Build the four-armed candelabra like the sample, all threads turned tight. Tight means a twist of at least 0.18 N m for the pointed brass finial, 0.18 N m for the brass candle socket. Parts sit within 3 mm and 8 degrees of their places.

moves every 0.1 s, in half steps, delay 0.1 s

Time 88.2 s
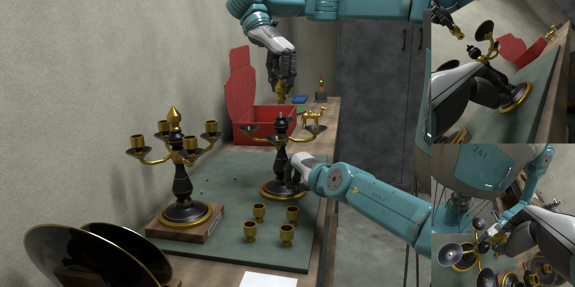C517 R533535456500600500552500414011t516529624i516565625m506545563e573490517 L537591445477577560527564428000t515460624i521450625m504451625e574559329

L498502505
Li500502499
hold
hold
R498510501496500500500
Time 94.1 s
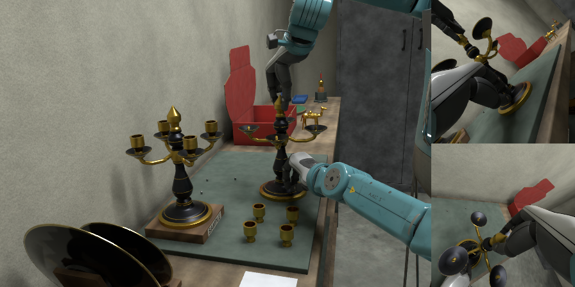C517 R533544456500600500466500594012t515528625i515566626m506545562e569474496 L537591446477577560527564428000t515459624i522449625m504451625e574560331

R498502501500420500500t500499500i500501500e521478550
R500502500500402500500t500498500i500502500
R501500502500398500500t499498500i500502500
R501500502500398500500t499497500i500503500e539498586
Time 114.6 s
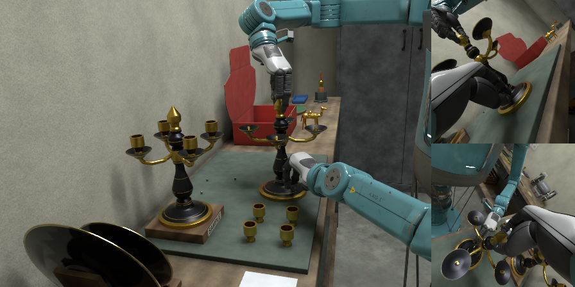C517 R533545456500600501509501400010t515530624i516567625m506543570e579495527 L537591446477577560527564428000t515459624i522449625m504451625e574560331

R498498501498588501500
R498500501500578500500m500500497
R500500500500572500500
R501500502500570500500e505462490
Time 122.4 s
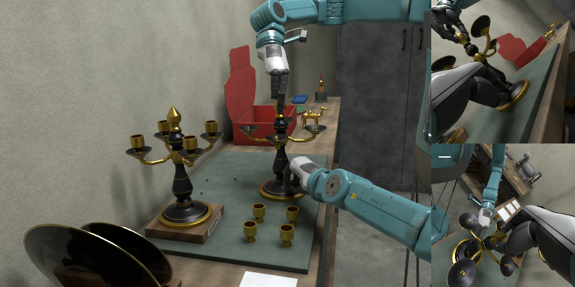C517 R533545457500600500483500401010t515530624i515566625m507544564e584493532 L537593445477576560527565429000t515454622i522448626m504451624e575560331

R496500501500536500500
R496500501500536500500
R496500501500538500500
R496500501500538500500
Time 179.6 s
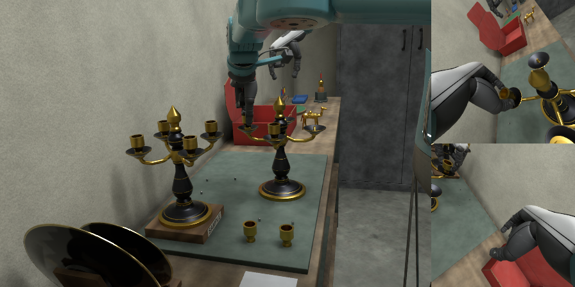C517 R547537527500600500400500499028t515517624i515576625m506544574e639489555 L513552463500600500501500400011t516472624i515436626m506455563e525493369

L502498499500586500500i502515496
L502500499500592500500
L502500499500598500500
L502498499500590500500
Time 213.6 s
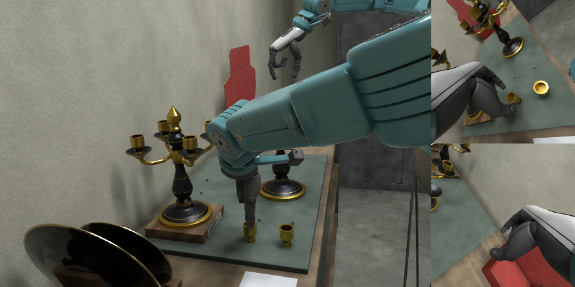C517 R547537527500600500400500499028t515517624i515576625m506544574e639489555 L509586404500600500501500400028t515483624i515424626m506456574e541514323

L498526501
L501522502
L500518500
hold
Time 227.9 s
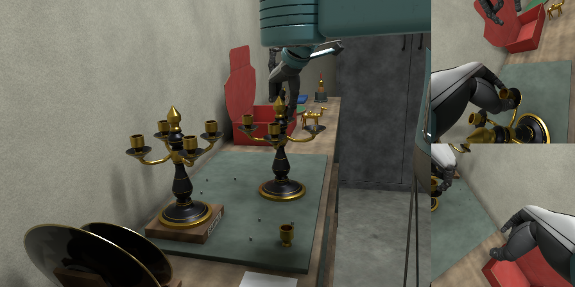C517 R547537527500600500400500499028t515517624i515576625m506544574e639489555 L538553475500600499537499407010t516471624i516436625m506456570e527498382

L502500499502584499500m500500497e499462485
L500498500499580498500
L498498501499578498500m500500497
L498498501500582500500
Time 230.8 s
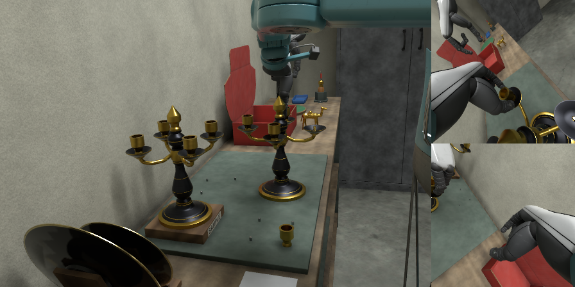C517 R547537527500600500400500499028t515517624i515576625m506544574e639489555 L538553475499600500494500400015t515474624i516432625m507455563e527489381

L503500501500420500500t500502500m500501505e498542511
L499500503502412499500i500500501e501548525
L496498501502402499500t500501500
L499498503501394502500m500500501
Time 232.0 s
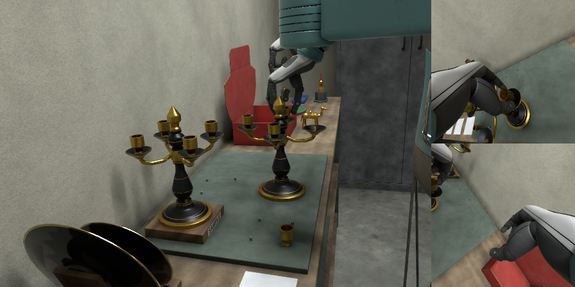C517 R547537527500600500400500499028t515517624i515576625m506544574e638489555 L538552475500600500600500509017t515476624i516430626m507457571e538500409

Lm500500502
hold
L501500502
hold
hold
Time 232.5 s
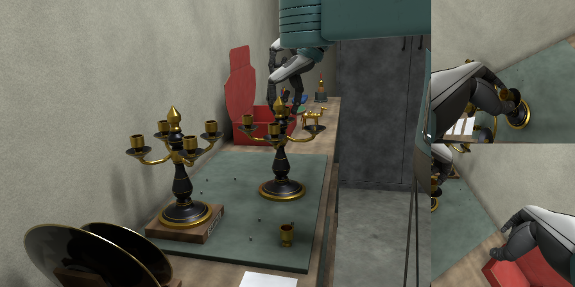C517 R547537527500600500400500499028t515517624i515576625m506544574e639489555 L538552475500600500600500508017t515476624i516430626m507457574e538500409

hold
Lt500496500i500506499
hold
Lt500496500i500505500
L500500500500508500500t500496500i500499500
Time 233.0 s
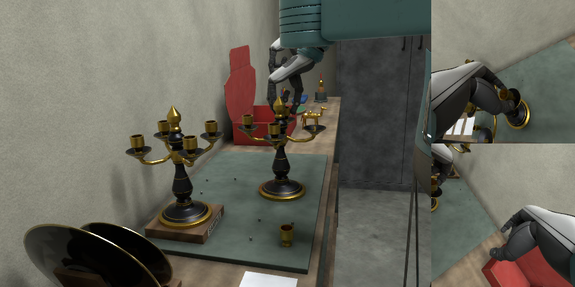C517 R547537527500600500400500499028t515517624i515576625m506544574e639489555 L538552475500600500600500508013t515473624i515434625m507457574e538500409

L500500500500546500500t500497499i500503499
L500502500500586500500t501493498i501509497m500500498
L499500498500606500500t501489497i502513496m500500497e456486414
L499500498499608498500m500500497
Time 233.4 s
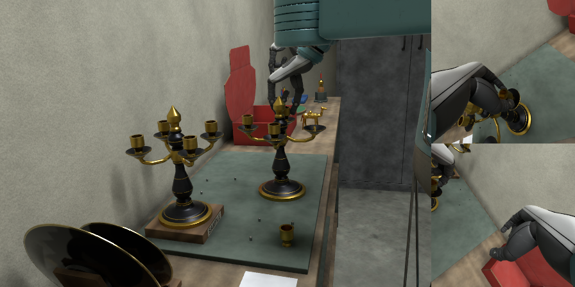C517 R547537527500600500400500499028t515517624i515576625m506544574e639489555 L538553476500600500594500467010t517471624i515435625m507457573e532498397

L499500498499608498500t498489497m500500497
L499500498500608500500i501511497m500500497e478500425
L499500498502602499500m500500497
L497500499502594499500m500500497e493490464
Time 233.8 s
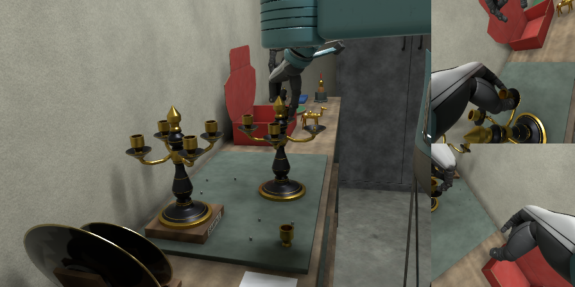C517 R547537527500600500400500499028t515517624i515576625m506544574e639489555 L539553475500600499543499410010t517471624i516435625m507456569e527498382

L497500499502588499500
L496498500502584499500m500500497
L496498501499584498500
L496500501500590500500
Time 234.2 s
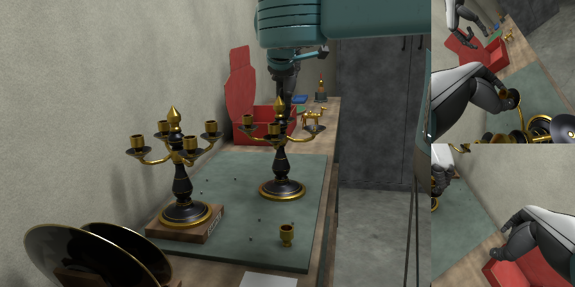C517 R547537527500600500400500499028t515517624i515576625m506544574e639489555 L539553475500600500488500401010t516471624i515435625m507456566e526499380

L496500501500600500500m500499498
L496500501499606498500
L499500503499608498500e540500605
L499500503499600498500
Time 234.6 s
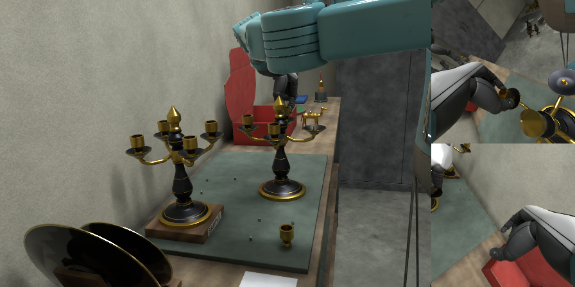C517 R547537527500600500400500499028t515517624i515576625m506544574e638489555 L538553475500600500420499440010t517471624i515435625m507455563e532506397

L497498503500590500500
L499498503500576500500t497490497i502512497
L501498504500546500500
hold
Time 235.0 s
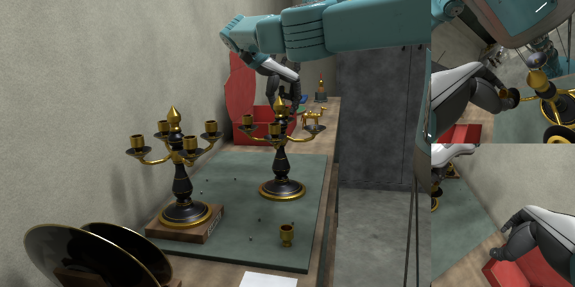C517 R547537527500600500400500499028t515517624i515576625m506544574e638489555 L538553475500600500400500496010t517471624i516435625m507455563e544504416

hold
hold
L501500502
hold
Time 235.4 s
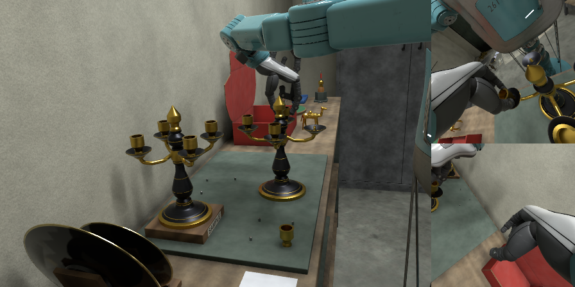C517 R547537527500600500400500499028t515517624i515576625m506544574e639489555 L538553475500600500400500499010t517471624i516435625m507455563e544503416

hold
hold
Lt497492498i501510497
L500500504500494500500t499497499i501504499
L500500504500466500500t500501500i500499500e465498460
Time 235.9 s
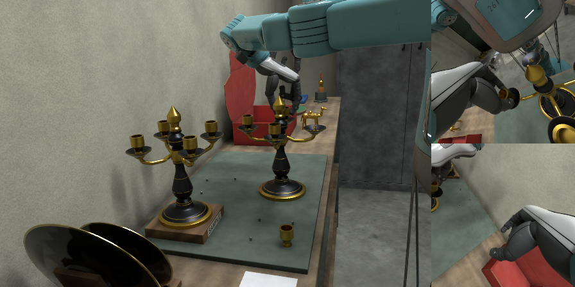C517 R547537527500600500400500499028t515517624i515576625m506544574e639489555 L538553475500600500400500498011t516471624i516435625m507455563e544504416

L501500504500436500500t500501500i500499500
L502500499499416498500t500502500i500499500
L501500497499404498500i500499500
L502498499499396498500t500501500
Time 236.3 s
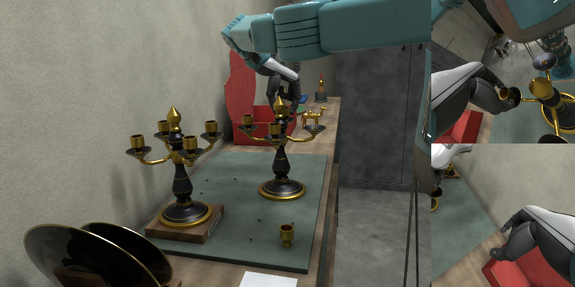C517 R547537527500600500400500499028t515517624i515576625m506544574e639489555 L538553475499600500412499453014t517473624i516433625m507455563e532505397

L502498499501396497500e467478410
L502498499502402499500t500501500m500500501
L502500499502412499500t499501500m500501505
L503500501503418497500
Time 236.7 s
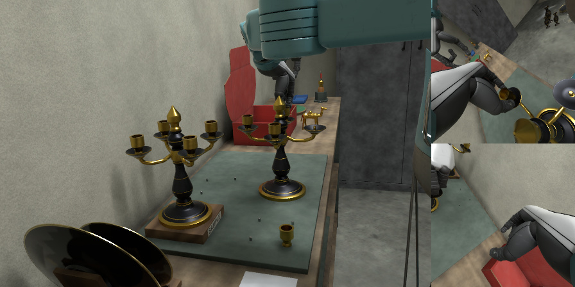C517 R547537527500600500400500499028t515517624i515576625m506544574e639489555 L538553475499600499466499406015t517474624i516432625m507456564e527497382

L502500499501420497500t499501500i499499500m500500506e499466487
L502500499499418498500t499501500m499500505e500508500
L501500502500414500500m499500505e501530515
L499500503500404500500m500500502
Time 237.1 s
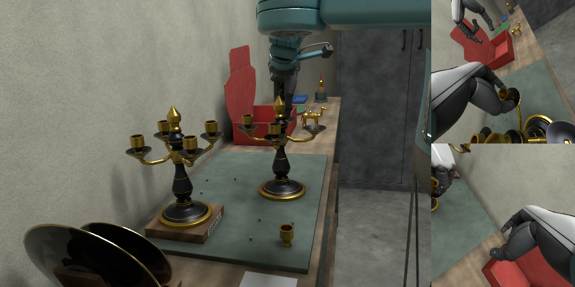C517 R547537527500600500400500499028t515517624i515576625m506544574e639489555 L538553475501600499524499403016t516475624i515431625m506457571e527496382

L497498503501396502500t500501500m500500502
L499498503501392502500
L500500500500390500500m500500502e534494588
L498500501500390500500e542490591
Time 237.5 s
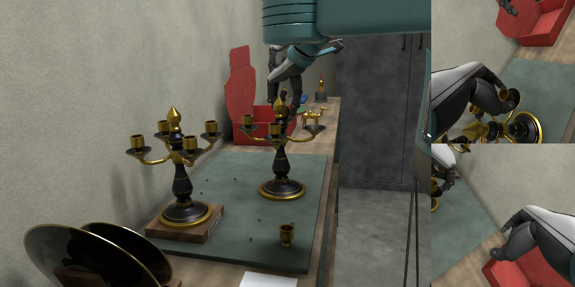C517 R547537527500600500400500499028t515517624i515576625m506544574e638489555 L538553475501600500578499437017t515475624i515431625m506457573e530497392

L498500501499390503500
L502500499498422501500
L501500497498466501500
hold
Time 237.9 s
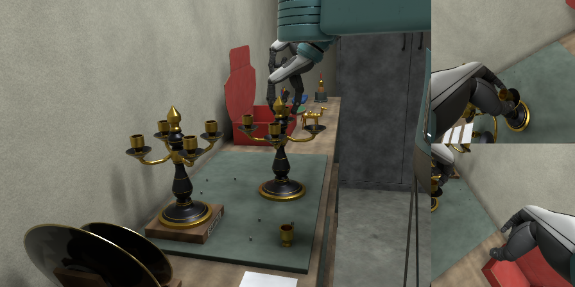C517 R547537527500600500400500499028t515517624i515576625m506544574e638489555 L538552476500600500600500507017t515476624i515431625m506457574e538498409

hold
Li500501500
Lt500496500i500505500
hold
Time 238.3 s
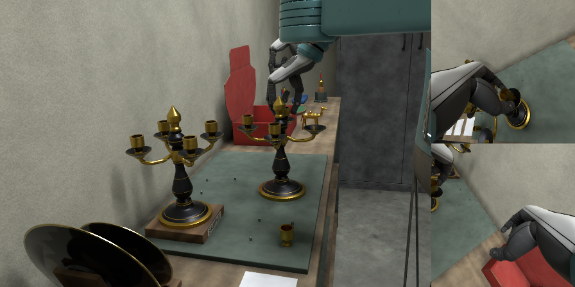C517 R547537527500600500400500499028t515517624i515576625m506544574e639489555 L538553475500600500600500508016t515476624i515431625m506457574e538498409

L500500500500508500500i500505500
L500500500500546500500t500501501i500501500
L500500500500586500500t500497499i501506498m500500499e461506432
L499500498499604498500t501491498i502511497m500500497
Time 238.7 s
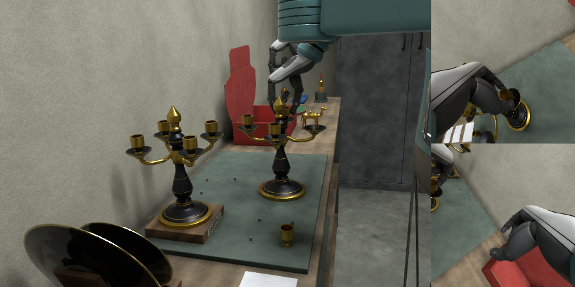C517 R547537527500600500400500499028t515517624i515576625m506544574e639489555 L538553476500600500600500494013t515473624i515434626m506457574e536498406

L499500498499608498500t501488497i502513496
L502500499502608499500m500500497
L502500499502608499500m500500497e478500425
L502500499500600500500i502513496m500500497
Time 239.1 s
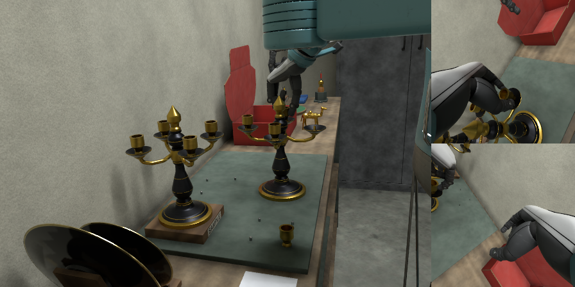C517 R547537527500600500400500499028t515517624i515576625m506544574e639489555 L538553475500600500559500419010t516471624i515436625m507457571e527499384

L502500499500592500500t499490497m500500497
L500500500501588497500m500500497
L499500498501584497500
L499500498500584500500m500500497
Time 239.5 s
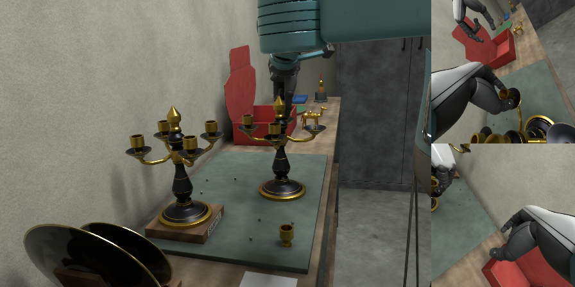C517 R547537527500600500400500499028t515517624i515576625m506544574e639489555 L538553475500600500496500400010t515471624i515436625m507456567e526501380

L500500500498590501500
L500500500498596501500
L499500498500602500500m500499498
L499500498500606500500e536498600
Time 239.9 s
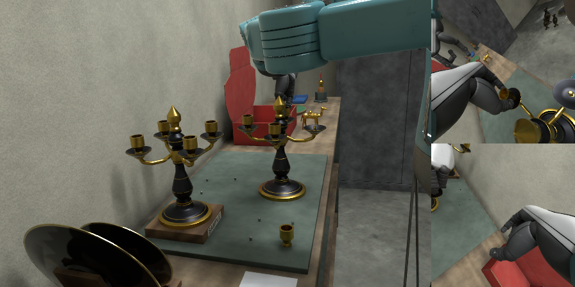C517 R547537527500600500400500499028t515517624i515576625m506544574e639489555 L538553475500600499435499424010t515471624i515436625m507456564e530508391

L500500500500602500500
L498498501501592502500
L498500501501578502500
L497498499499548503500
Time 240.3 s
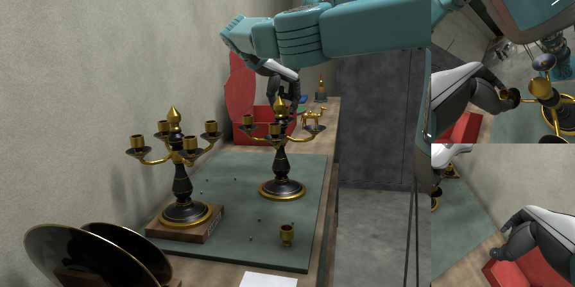C517 R547537527500600500400500499028t515517624i515576625m506544574e638489555 L538553475501600500401501485011t515472624i515436625m507455563e542505413

L497498499
hold
hold
L498500501t500494499i501506499
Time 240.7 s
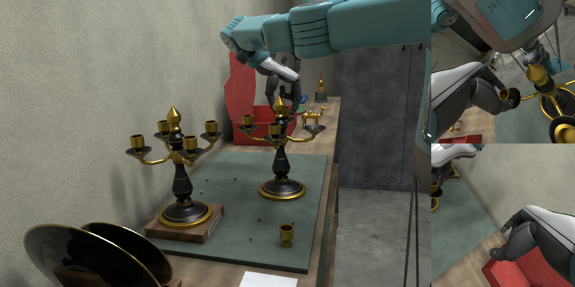C517 R547537527500600500400500499028t515517624i515576625m506544574e639489555 L538553475500600500400500499011t515472624i515436625m507455563e545504417

L498500501500494500500t501500500i500501500
L498500501500466500500t500501500i500499500e462504452
L498500501500436500500t500502500i500499500
L499500496500416500500t500502500i500498500
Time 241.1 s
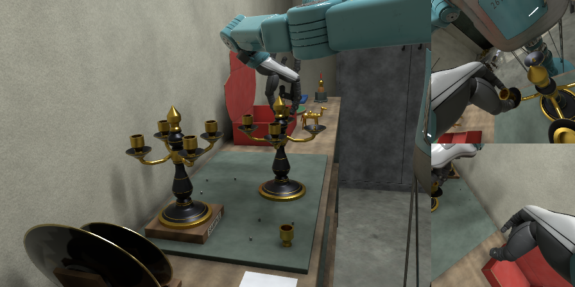C517 R547537527500600500400500499028t515517624i515576625m506544574e639489555 L538553476500600500401500489013t516473624i515435625m507455563e542504413

L499500498500404500500e443506387
L500500500502396499500t500501500i500500499
L500500500502398499500t500499500
L502498499502402499500t500499500e478456427
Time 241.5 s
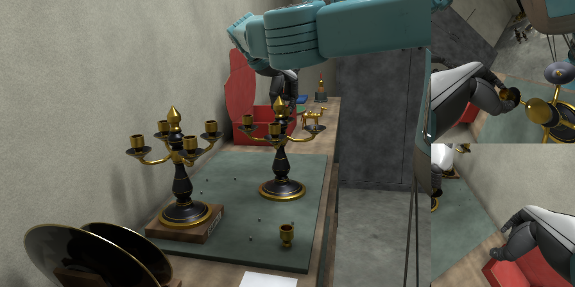C517 R547537527500600500400500499028t515517624i515576625m506544574e639489555 L538553475499600499429498430016t516475624i515433625m507455563e530505391

L502500499502410499500
L502500499502418499500
L502500499501422497500e499470492
L502500499501418497500e499510498
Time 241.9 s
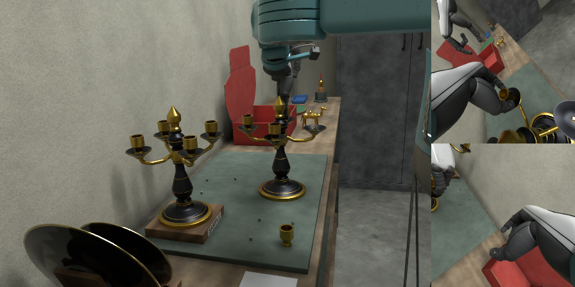C517 R547537527500600500400500499028t515517624i515576625m506544574e639489555 L538553475499600499488499401015t516474624i515433625m507455563e527495381

L500500500502414499500e501532515
L499498503501404502500
L499500503500396500500
L499498503500392500500
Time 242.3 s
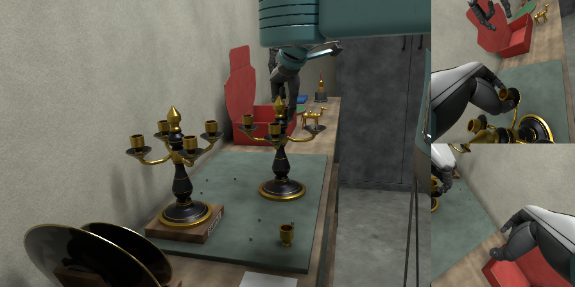C517 R547537527500600500400500499028t515517624i515576625m506544574e638489555 L538553475500600499557499418015t516474624i515432625m507455563e528498388

L498500501500390500500e533500586
L498500501501390502500
L500500500499392503500t500501500i500499500m500501503e547506589
L502500499498422501500m500501504e539500567
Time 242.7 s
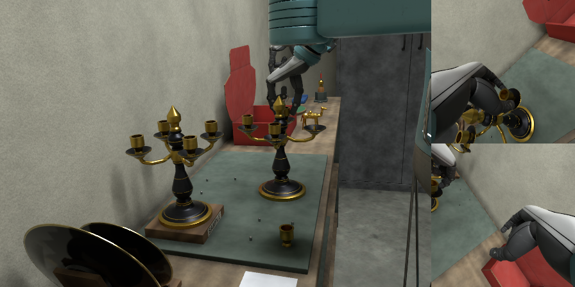C517 R547537527500600500400500499028t515517624i515576625m506544574e638489555 L538553475500600501599500483015t516474624i515433625m507456563e536499405

L502500499498464501500i500499501m500501504
Lt500501500m500500505
Li500499500m500500506
Li500501500m499500506
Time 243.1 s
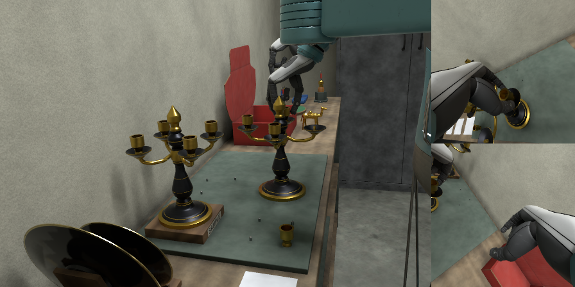C517 R547537527500600500400500499028t515517624i515576625m506544574e638489555 L538553475500600500600500509016t516475624i515431625m507457568e538499409

Lt500496500i500505500
Li500504500
Li500505500
L500500500500504500500t500501501i500501500
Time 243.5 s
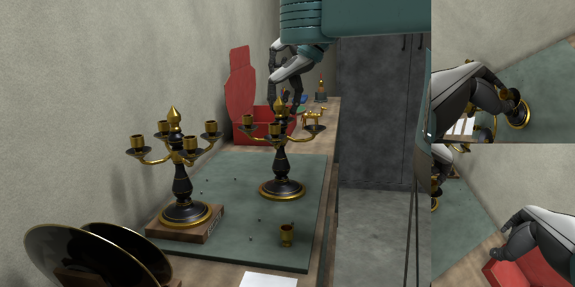C517 R547537527500600500400500499028t515517624i515576625m506544574e639489555 L538553475500600500600500508012t516473624i515434626m506457574e538499409

L498500501500534500500t500497499i501506498
L500500500499576498500t500491498i501511497m500500497
L500500500501600497500t501488496i502513496e455510417
L502500499502608499500t500489497m501500497
